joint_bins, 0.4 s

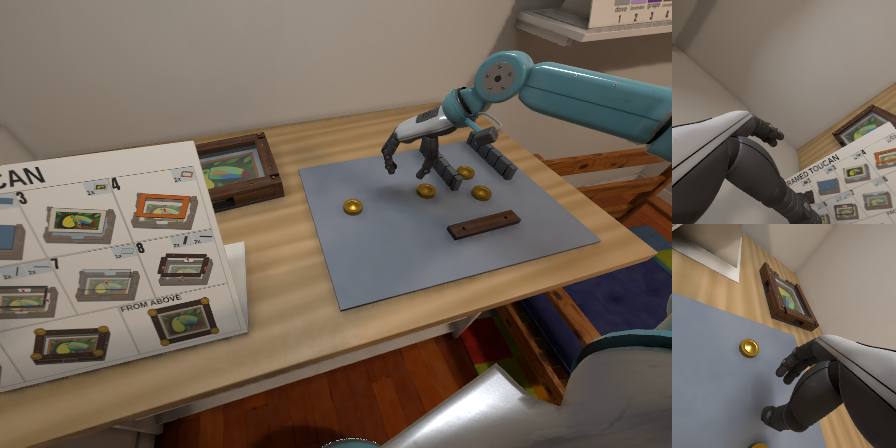R joints 90 80 -78 102 100 -54 -22, 520 -383 98, 2 -1 -100, 77 63 1, 42, tips 15 18 124, 24 75 125, 7 75 126. L joints 22 139 51 116 118 -72 59, 387 190 483, 31 0 -95, -95 0 -31, 96, tips 15 12 123, 21 -106 124, 4 -106 125. Torso joints 209. Base. Head -28 49. Camera 180 -36 458, 58 -31 -75, -47 -88 0

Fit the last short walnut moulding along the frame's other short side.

117 173 123 169 92 151 194 112 128 128 128 128 128 128 128 128 128 128 128 128 128 128 128 128 255 128 128 128 128 128 128 128 128 128 128 128 128 128 128 128
